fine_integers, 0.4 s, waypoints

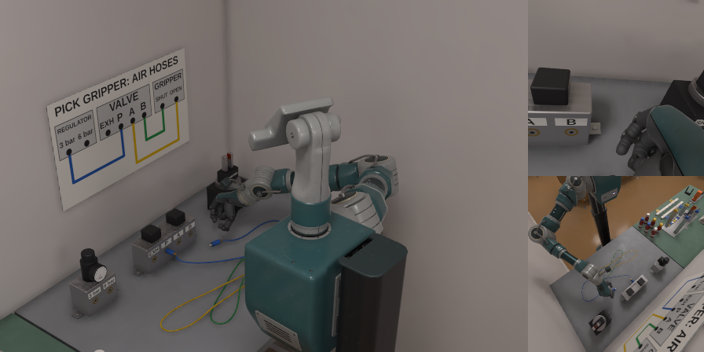R 613 -318 61, 13 39 -91, 94 -33 -1, 13, tips 17 27 106, 18 67 108, 6 44 74, -10 40 66, -22 39 59. Base. Camera -621 904 1224, 57 -66 -50, -75 -66 0
61267,-31767,6050,-23290,-16395,-4895,1261,1737,2747,10627,1754,6655,10781,632,4362,7405,-972,3997,6584,-2154,3891,5949,0,0,0

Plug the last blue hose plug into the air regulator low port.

61303,-33847,4922,-22220,-18456,-5110,1263,1732,2742,10627,1752,6658,10776,627,4385,7345,-976,3994,6576,-2136,3889,5959,13,5,2
